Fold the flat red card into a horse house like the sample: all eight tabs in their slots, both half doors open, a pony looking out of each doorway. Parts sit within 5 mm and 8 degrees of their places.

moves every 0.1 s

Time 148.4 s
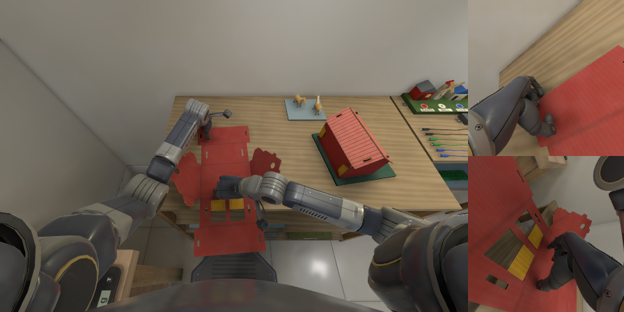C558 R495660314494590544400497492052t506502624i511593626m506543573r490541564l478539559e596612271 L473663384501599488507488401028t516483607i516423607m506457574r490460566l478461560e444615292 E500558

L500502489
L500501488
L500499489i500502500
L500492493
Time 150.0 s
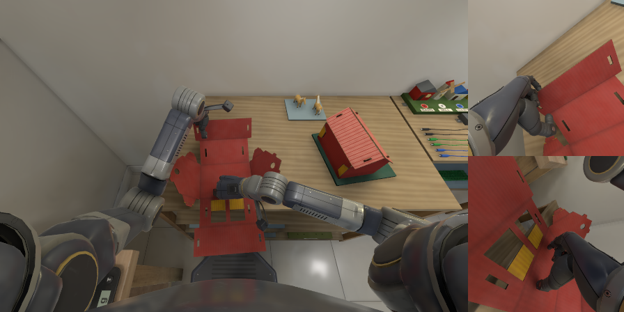C558 R495660314494590544400497492052t506501624i511593626m506543573r490541564l478539559e596612270 L474635364501599489508489401031t516483607i515417609m506458572r490460566l478461560e441619285 E500558

L502483466i502515495
L502486465i502512495m500498504
L502489464
L503492463
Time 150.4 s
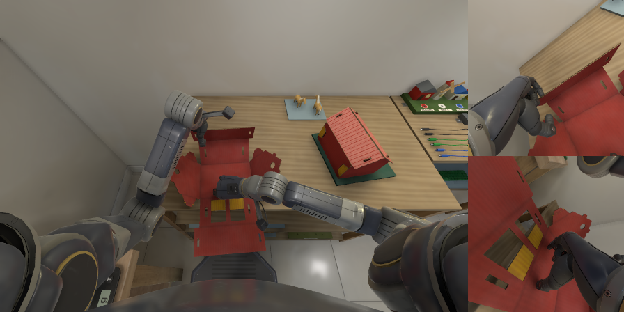C558 R495660314494590544400497492052t506501624i511593626m506543573r490541564l478539559e596612271 L475627349501599489507489401026t516483607i517429605m506456575r490460566l478461560e441622279 E500558

L503495463i500503499
L503498463i499501501
L503502463i499499502
L502506464i499498502m500501499
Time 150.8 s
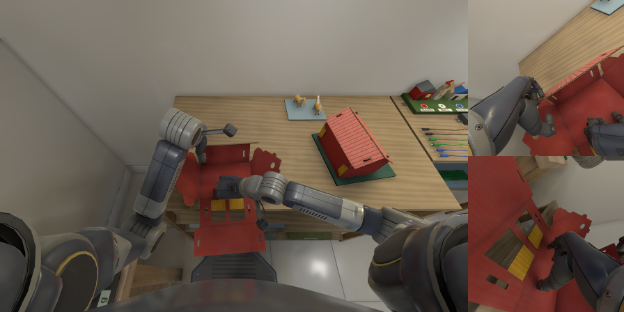C558 R495660314494590544400497492052t506502624i511593626m506543573r490541564l478539559e596612271 L476626332501599489507489401026t516483607i517430605m506455576r490460566l478461560e443627270 E500558

L502509466i499497502
L502512469i498497502
L502513473i498496502
L501514476m500500499
